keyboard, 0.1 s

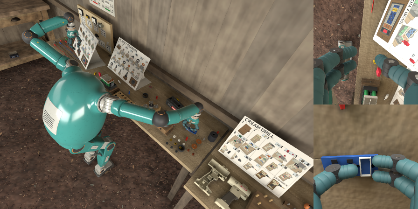R 365 1069 782, 0 100 0, -85 0 53, 18, tips 0 -19 130, 12 16 131, -12 16 131. L -578 840 1368, 0 100 -1, 63 1 77, 26, tips 0 22 146, 12 -21 146, -12 -21 147. Base. Camera 1075, 8 73 68, 99 -11 0

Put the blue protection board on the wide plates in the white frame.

R> x7 thumb 0 1 0 index 0 -1 0 middle 0 -1 0 L> x1
